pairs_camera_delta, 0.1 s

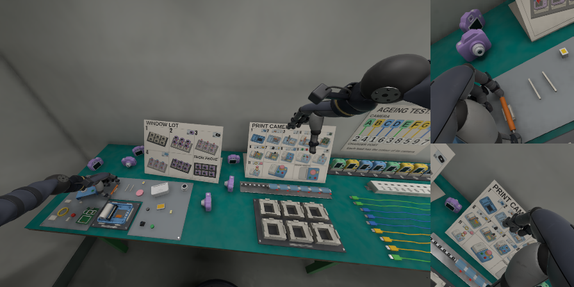R 261 -21 438, 0 76 65, -11 -64 76, 96, tips 15 -12 123, 21 106 124, 4 106 125, -13 107 122, -28 104 102. L -508 225 716, 22 75 62, -9 65 -76, 39, tips 15 -9 125, 15 -82 126, 7 -43 72, -10 -40 64, -21 -39 58. Base. Camera 655, 0 -76 -65

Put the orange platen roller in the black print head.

L: position x=+0 y=-5 z=-4 grip=-15 thumb thumb_x=+0 thumb_y=-9 thumb_z=-1 index index_x=+1 index_y=+9 index_z=-1 middle middle_x=+0 middle_y=+0 middle_z=-3 ring ring_x=+0 ring_y=+0 ring_z=-3 little little_x=+1 little_y=+0 little_z=-2 | base forward=+0 left=+0 turn_left=+0.0
